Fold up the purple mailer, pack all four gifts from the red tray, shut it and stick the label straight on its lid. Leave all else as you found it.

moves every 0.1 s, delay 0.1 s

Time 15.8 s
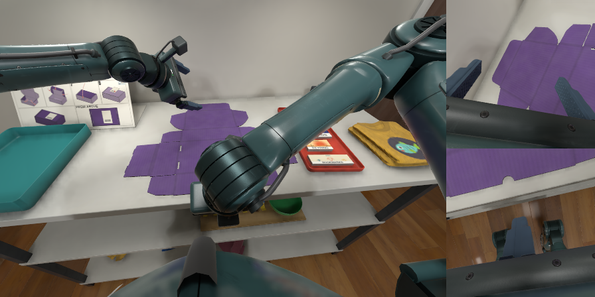C542 R499586296497594534600500509000e564515312 L485549373553547570520574435110e396518289 E494542

L569473488549541517500
L558469486553537521500
L548471485555533524500
L541476482557530526500
L537483479557529527500
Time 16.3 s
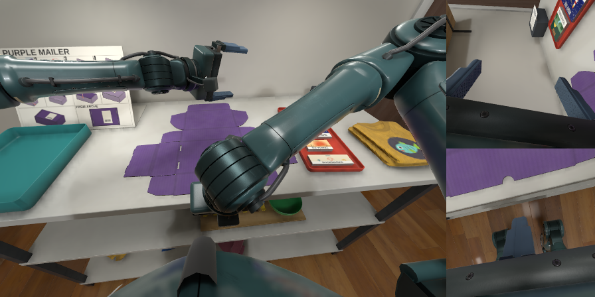C542 R499586296497594534600500509000e564515312 L514535365585514551469591528110e406519295 E494542

L533493475555529526500
L529501472554530526500
L523509471551530525500
L516515471548531524500
L508521473543532523500e513503506
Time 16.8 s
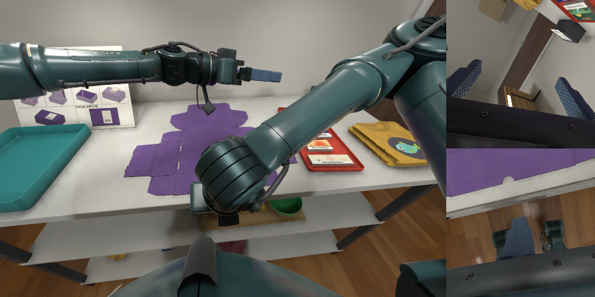C542 R499586296497594534600500509000e564515312 L527536351596522515482511598110e414516298 E494542

L500525477540532523500e511506506
L492530484536530523500e510506505
L485532490533528523500e511504505
L479533496529527524500e510505504
L473532501526525524500e509504504
